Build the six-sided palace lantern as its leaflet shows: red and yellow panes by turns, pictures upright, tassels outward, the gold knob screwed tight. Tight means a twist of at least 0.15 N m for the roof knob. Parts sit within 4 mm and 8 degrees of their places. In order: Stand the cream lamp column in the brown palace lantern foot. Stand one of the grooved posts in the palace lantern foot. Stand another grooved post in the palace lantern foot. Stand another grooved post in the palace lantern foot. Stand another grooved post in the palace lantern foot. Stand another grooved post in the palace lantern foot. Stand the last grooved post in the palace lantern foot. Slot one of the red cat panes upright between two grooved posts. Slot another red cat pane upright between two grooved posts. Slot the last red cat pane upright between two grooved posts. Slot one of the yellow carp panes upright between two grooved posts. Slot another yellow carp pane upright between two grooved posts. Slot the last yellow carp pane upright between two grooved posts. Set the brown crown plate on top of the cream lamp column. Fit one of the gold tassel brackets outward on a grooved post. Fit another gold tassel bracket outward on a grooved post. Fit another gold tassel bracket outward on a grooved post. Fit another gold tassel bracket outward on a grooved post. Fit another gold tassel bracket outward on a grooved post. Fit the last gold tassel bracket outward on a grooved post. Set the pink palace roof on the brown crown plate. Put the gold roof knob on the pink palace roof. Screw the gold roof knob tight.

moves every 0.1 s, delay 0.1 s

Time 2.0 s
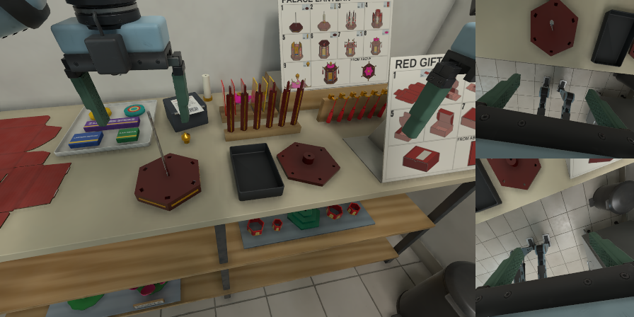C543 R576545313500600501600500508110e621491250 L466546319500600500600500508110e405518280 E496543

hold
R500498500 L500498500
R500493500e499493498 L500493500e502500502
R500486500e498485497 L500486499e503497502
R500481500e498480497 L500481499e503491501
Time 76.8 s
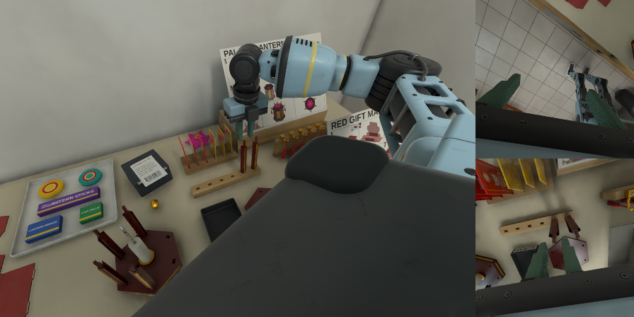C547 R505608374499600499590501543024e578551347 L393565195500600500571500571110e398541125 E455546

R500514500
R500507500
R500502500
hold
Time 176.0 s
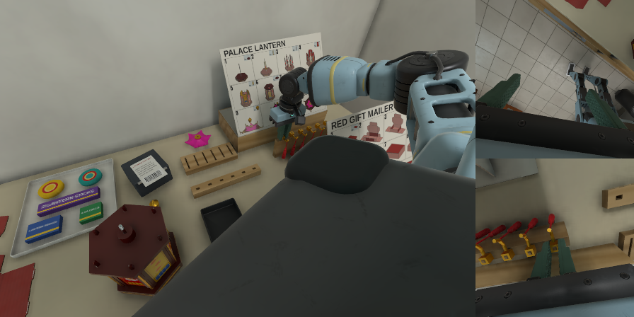C547 R541631402499600504410501456013e588548343 L393565195500600500571500571110e398541125 E455546

R500485500500500500497
R500476499500500500497
R500468499500500500497
R498458498500501500497
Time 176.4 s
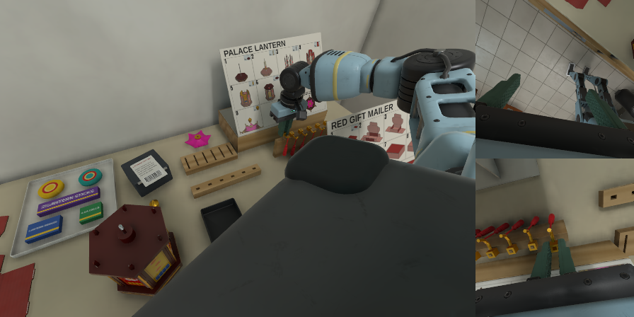C547 R541624401499600504410501456013e589547342 L393565195500600500571500571110e398541125 E455546

R495452495500502500497
R486458485499503500497
R476470475499506500497
R467482465499509499505e498493501
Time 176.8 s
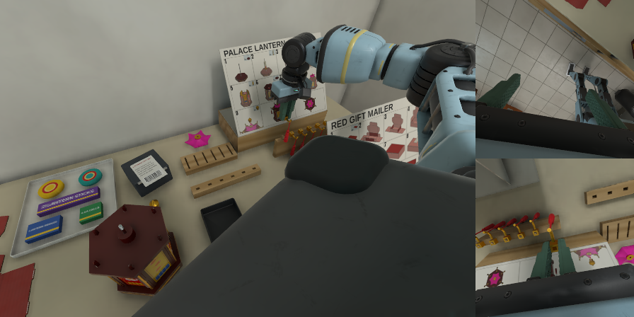C547 R538605398498600504409500459013e593544341 L393565195500600500571500571110e398541125 E455546

R461489458499511499500e494493503
R458491456499512500500e489494506
R458492455499512500500
R458492455499511500500
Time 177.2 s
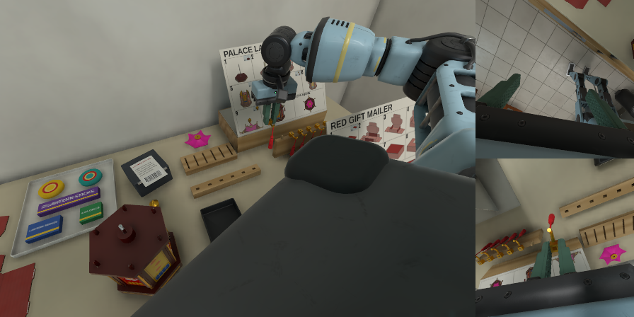C547 R522599381500600504403501474012e590541342 L393565195500600500571500571110e398541125 E455546

R458492455499511500500
R458492456499512500500
R458491456499512501500e467489511
R458491455499512501500e463487510
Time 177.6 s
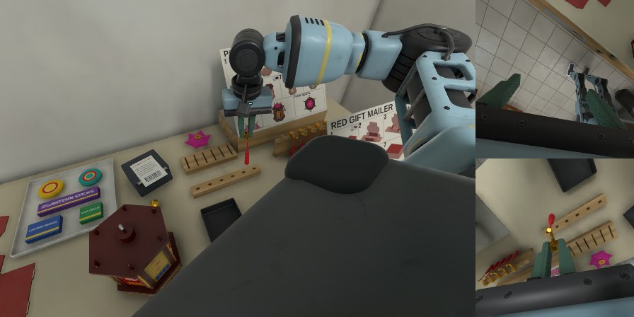C547 R503595361500600503400501491012e579539347 L393565195500600500571500571110e398541125 E455546

R458491456499512500500e458489509
R458492456499511500500e453489507
R458492456499511500500
R459492456499512500500
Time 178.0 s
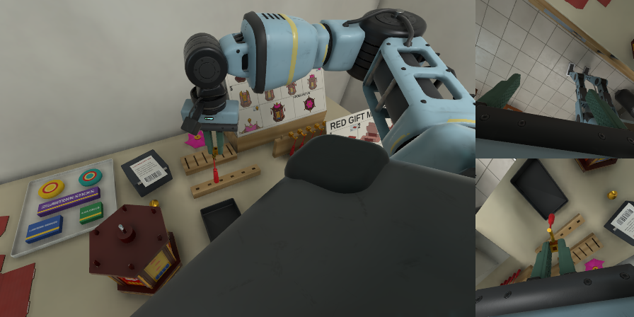C547 R482591339500600502401500511012e555533351 L393565195500600500571500571110e398541125 E455546

R458491456499512501500
R458492456500512501500e447488493
R458492456500512501500e446486488
R458491456499511501500e446489484
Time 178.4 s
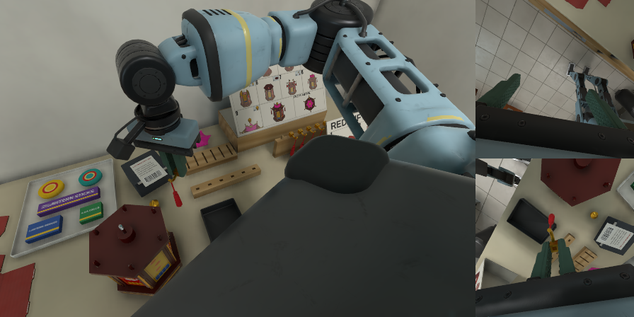C547 R466588321500600501404500527012e537529349 L393565195500600500571500571110e398541125 E455546

R458491456499511501500e447491480
R458491456500512501500e448492476
R458491456500512501500e451491472
R461496459499510501500e455496471
